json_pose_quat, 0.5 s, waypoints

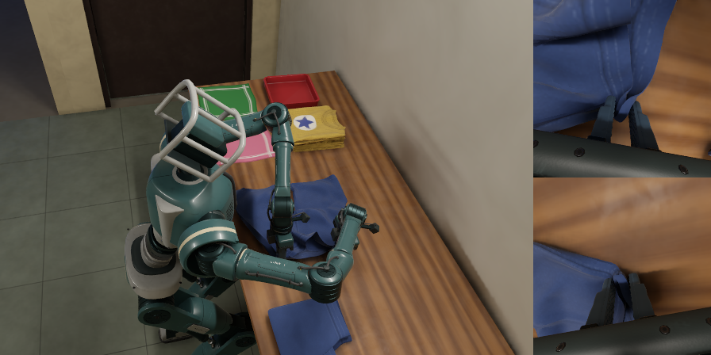R 492 -125 25, 0 20 -98, -1 -98 -20, 20. L 290 -118 22, 1 -14 -99, -1 -99 14, 20. Base. Camera -76 -1051 1384, 21 67 -71, 97 -26 5
{"right": {"position": [0.492, -0.125, 0.025], "rotation": [0.099, -0.995, 0.006, -0.001], "gripper": 0.020}, "left": {"position": [0.290, -0.118, 0.022], "rotation": [0.068, 0.998, -0.004, 0.005], "gripper": 0.020}, "base": [0.000, 0.000, 0.000]}

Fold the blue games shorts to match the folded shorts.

{"right": {"position": [0.496, -0.146, 0.029], "rotation": [0.071, -0.997, 0.007, 0.000]}, "left": {"position": [0.287, -0.140, 0.027], "rotation": [0.069, 0.998, -0.004, 0.005], "gripper": 0.021}}
